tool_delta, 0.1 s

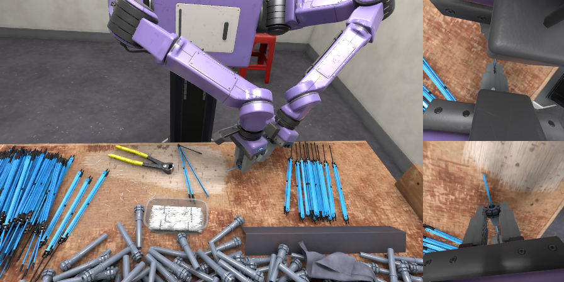R 151 569 513, 4 100 3, -53 0 85, 24. L 208 571 547, -37 90 -22, -53 0 85, 2. Camera 1344, 7 69 72, 99 -11 0

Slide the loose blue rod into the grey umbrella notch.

R501500528500500500495 L488501525500500500498
